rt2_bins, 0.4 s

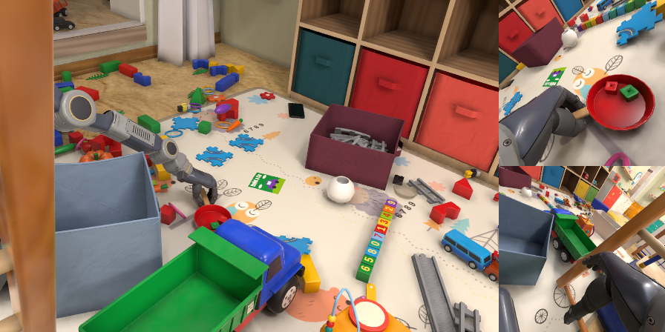R 356 26 355, 2 15 -99, 79 60 11, 96, tips 15 -12 123, 21 106 124, 4 106 125, -13 107 122, -28 104 102. L 283 721 27, 11 -1 -99, -41 -91 -4, 0, tips 14 -41 123, 22 -54 123, 4 -51 122, -12 -49 118, -28 -93 108. Camera 1129 -40 907, -56 63 -54, 72 69 7

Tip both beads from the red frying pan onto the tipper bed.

0 128 128 128 128 128 128 0 128 128 128 128 128 128 128 128 128 128 128 128 128 128 128 128 128 128 128 130 128 241 128 132 128 128 122 128 128 123 128 128 125 128 128 125 127
